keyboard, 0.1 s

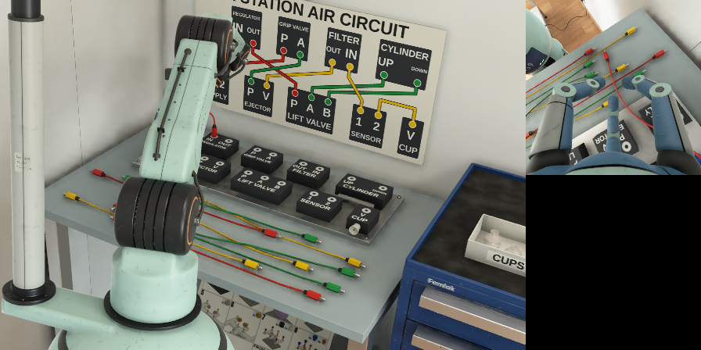R -181 800 1583, -56 69 -47, -11 50 86, 28, tips 0 -22 147, 19 11 146, -19 11 146. Base. Camera 934, 3 49 87, 100 -6 0

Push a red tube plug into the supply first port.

> a12 f11 s11 k5 e2 l3
